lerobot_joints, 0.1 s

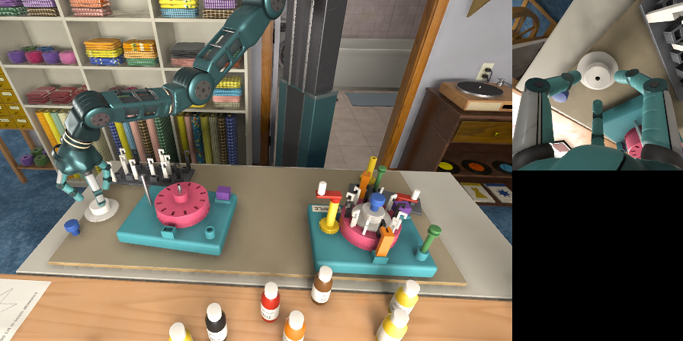R joints -17 50 51 -22 -67 -145, 672 141 72, 0 0 -100, -97 26 0, 59, tips 0 -37 152, 33 19 152, -33 19 152. Torso joints 707. Base. Camera 570 830 559, -39 -70 -59, -87 49 0
{"j1.pos": -16.9, "j2.pos": 50.0, "j3.pos": 50.7, "j4.pos": -21.6, "j5.pos": -66.8, "j6.pos": -145.5, "grip.pos": 40, "thumb_x.pos": 0.0, "thumb_y.pos": -37.5, "thumb_z.pos": 152.4, "index_x.pos": 32.8, "index_y.pos": 18.9, "index_z.pos": 152.1, "middle_x.pos": -32.6, "middle_y.pos": 18.8, "middle_z.pos": 152.3, "t1.pos": 707.3, "forward.pos": 0.0, "left.pos": 0.0, "turn_left.pos": 0.0}

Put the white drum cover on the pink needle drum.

{"j1.pos": -16.9, "j2.pos": 50.1, "j3.pos": 49.3, "j4.pos": -22.1, "j5.pos": -65.8, "j6.pos": -144.4, "grip.pos": 40, "thumb_x.pos": 0.0, "thumb_y.pos": -37.4, "thumb_z.pos": 152.4, "index_x.pos": 33.1, "index_y.pos": 18.5, "index_z.pos": 152.0, "middle_x.pos": -32.5, "middle_y.pos": 18.7, "middle_z.pos": 152.2, "t1.pos": 707.3, "forward.pos": 0.1, "left.pos": 0.0, "turn_left.pos": 0.0}
